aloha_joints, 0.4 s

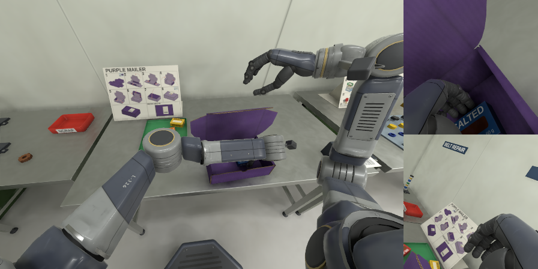R joints 47 72 -19 99 93 -90 -3, 468 -193 1160, 30 50 -81, 58 58 57, 26, tips 15 26 124, 21 68 125, 4 68 125, -13 69 122, -28 71 109. L joints -32 84 -91 55 48 -88 94, 452 -241 826, 0 0 -100, -100 -7 0, 62, tips 15 -8 124, 21 -85 125, 4 -85 125, -12 -86 122, -27 -88 109. Torso joints 466. Base. Head -6 45. Camera 115 -11 1330, 71 -7 -70, -10 -99 0
[-0.563, 1.461, -1.580, 0.962, 0.840, -1.531, 1.635, 0.65, 0.015, -0.008, 0.124, 0.021, -0.085, 0.125, 0.004, -0.085, 0.125, -0.012, -0.086, 0.122, -0.027, -0.088, 0.109, 0.827, 1.263, -0.333, 1.734, 1.623, -1.569, -0.060, 0.28, 0.015, 0.026, 0.124, 0.021, 0.068, 0.125, 0.004, 0.068, 0.125, -0.013, 0.069, 0.122, -0.028, 0.071, 0.109, 0.466, 0.000, 0.000, 0.000, -0.102, 0.779]

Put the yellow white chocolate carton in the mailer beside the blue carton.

[-0.421, 1.527, -1.541, 1.205, 0.876, -1.634, 1.650, 0.71, 0.015, -0.005, 0.124, 0.021, -0.088, 0.125, 0.004, -0.088, 0.125, -0.012, -0.089, 0.122, -0.027, -0.091, 0.108, 0.827, 1.257, -0.336, 1.739, 1.620, -1.567, -0.061, 0.27, 0.015, 0.026, 0.124, 0.021, 0.067, 0.125, 0.004, 0.068, 0.125, -0.013, 0.069, 0.122, -0.028, 0.070, 0.109, 0.468, 0.000, 0.000, 0.000, -0.100, 0.778]
